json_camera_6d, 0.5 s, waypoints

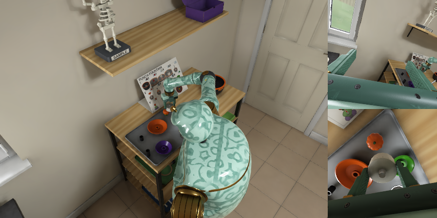R 43 -22 1680, 3 72 70, 93 -28 25, 58. L -300 408 734, -48 -54 69, 85 -49 21, 110. Base. Camera 1289, -4 -72 -70
{"right": {"position": [0.043, -0.022, 1.680], "rotation": [-0.374, -0.637, 0.674, 0.927, -0.283, 0.247], "gripper": 0.058}, "left": {"position": [-0.300, 0.408, 0.734], "rotation": [-0.222, -0.684, -0.695, 0.847, -0.488, 0.210], "gripper": 0.110}, "base": [0.000, 0.000, 0.000]}

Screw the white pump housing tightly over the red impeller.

{"right": {"position": [0.152, -0.094, 1.713], "rotation": [-0.140, -0.690, 0.710, 0.990, -0.123, 0.076], "gripper": 0.048}, "left": {"position": [-0.300, 0.408, 0.734], "rotation": [-0.222, -0.684, -0.695, 0.847, -0.488, 0.210], "gripper": 0.110}, "base": [-0.001, -0.001, 0.000]}
